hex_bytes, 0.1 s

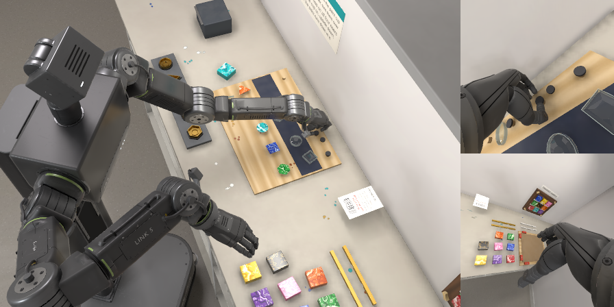R -15 1082 454, 0 100 0, 97 0 -24, 81, tips 13 -10 103, 18 89 104, 3 90 105, -11 90 102, -24 88 86. L 268 1511 1009, 0 100 -1, -92 0 -39, 12, tips 14 -22 91, 14 -57 91, 5 -36 62, -8 -34 55, -18 -33 50. Base. Camera 1531, -1 85 52, 100 2 0

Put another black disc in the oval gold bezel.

800800800800800800000800800800800800800800800800800800800800800800800800800800800800EBA8008008007FC810801800800800800800800800800800800800800
